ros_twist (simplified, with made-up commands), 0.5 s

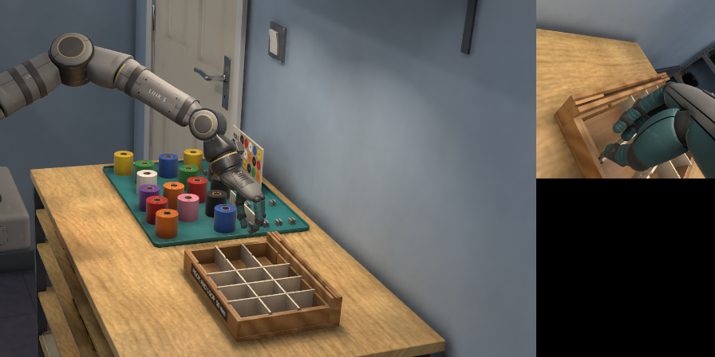R 582 -238 87, 4 -1 -100, 40 -92 3, 13, tips 12 26 104, 17 52 106, 4 52 105. Base. Camera -74 -1741 803, 39 85 -35, 92 -39 7

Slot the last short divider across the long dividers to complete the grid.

twist: {linear: {x: 0.048, y: 0.132, z: -0.003}, angular: {x: -0.02, y: -0.01, z: 0.71}}
gripper: {position: 0.014}
thumb: {thumb_x: 0.000, thumb_y: 0.000, thumb_z: 0.000}
index: {index_x: 0.000, index_y: 0.000, index_z: 0.000}
middle: {middle_x: 0.000, middle_y: 0.000, middle_z: 0.000}
cmd_vel: {linear: {x: 0.000, y: 0.000}, angular: {z: 0.000}}
